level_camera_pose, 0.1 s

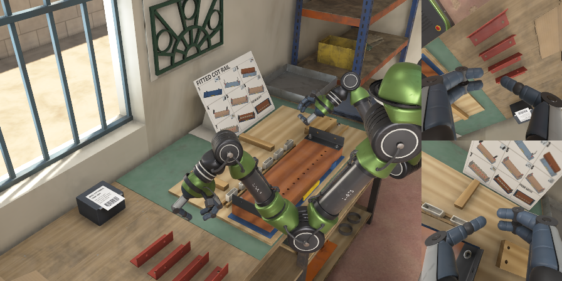R 337 870 1558, -70 54 47, 24 -44 87, 16, tips 0 -17 130, 12 16 131, -12 16 131. L -55 838 915, -8 100 -1, -95 -8 -31, 26, tips 0 22 129, 12 -21 130, -12 -21 130. Base. Camera 1033, -1 54 84, 100 2 0
R584718639430554547524456587016t500500500i500500500m500500500 L486710479492600499405492469026t500500500i500500500m500500500 B500500500

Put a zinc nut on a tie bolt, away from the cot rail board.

R584718640433566534539492592016 L486710479492600499405493469026
